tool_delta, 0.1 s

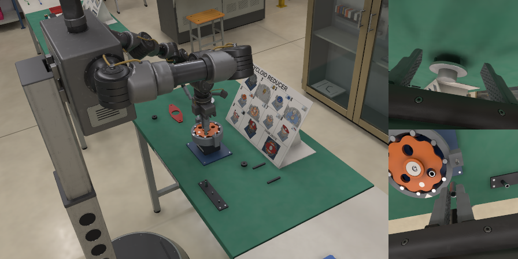R -42 939 1302, 0 100 0, 46 0 -89, 11. L -82 1079 1794, 38 79 -48, 79 0 62, 90. Base. Camera 1116, -5 59 81, 100 9 0

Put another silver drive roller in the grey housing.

R544458500501501501489 L500500500500500500500 B500500500
